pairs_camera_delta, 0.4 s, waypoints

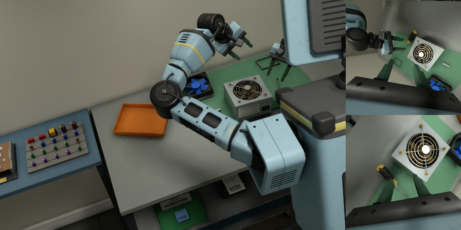R 418 -161 1613, -21 78 59, -89 -40 21, 50. L 259 -237 1467, 64 31 70, -66 70 29, 52. Base. Camera 1235, -13 -69 -71

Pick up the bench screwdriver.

R: position x=+39 y=+46 z=+38 rotation rx=+10.5 ry=-7.6 rz=-25.2 | L: position x=+0 y=+0 z=+0 | base forward=+0 left=+0 turn_left=+0.0
